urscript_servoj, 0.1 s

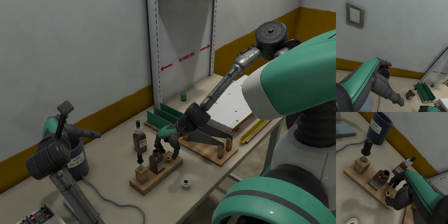R joints -54 142 47 122 52 -54 97, 483 -106 66, 0 0 -100, 100 3 0, 33, tips 15 23 124, 24 71 125, 6 70 125, -10 40 66, -21 39 59. L joints 45 14 7 107 55 -85 41, 578 152 308, 13 -85 -51, -99 -8 -12, 96, tips 15 12 123, 21 -106 124, 4 -106 125, -13 -107 122, -28 -104 102. Torso joints 238. Base. Camera 13 514 767, 50 -66 -56, -81 -58 -3
servoj([-0.9512, 2.4712, 0.8190, 2.1320, 0.9140, -0.9460, 1.6971]) # right
rq_move(167) # right
set_thumb([0.015, 0.023, 0.124]) # right
set_index([0.024, 0.071, 0.125]) # right
set_middle([0.006, 0.070, 0.125]) # right
set_ring([-0.010, 0.040, 0.066]) # right
set_little([-0.021, 0.039, 0.059]) # right
servoj([0.7816, 0.2501, 0.1187, 1.8730, 0.9615, -1.4780, 0.7153]) # left
rq_move(0) # left
set_thumb([0.015, 0.012, 0.123]) # left
set_index([0.021, -0.106, 0.124]) # left
set_middle([0.004, -0.106, 0.125]) # left
set_ring([-0.013, -0.107, 0.122]) # left
set_little([-0.028, -0.104, 0.102]) # left
set_torso([0.238])
set_base([0.000, 0.000, 0.0000])

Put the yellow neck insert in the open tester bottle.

servoj([-0.9814, 2.4742, 0.8051, 2.1219, 0.8710, -0.9366, 1.7205]) # right
rq_move(180) # right
set_thumb([0.015, 0.026, 0.124]) # right
set_index([0.024, 0.067, 0.125]) # right
set_middle([0.006, 0.066, 0.125]) # right
set_ring([-0.010, 0.040, 0.067]) # right
set_base([0.000, 0.000, -0.0002])
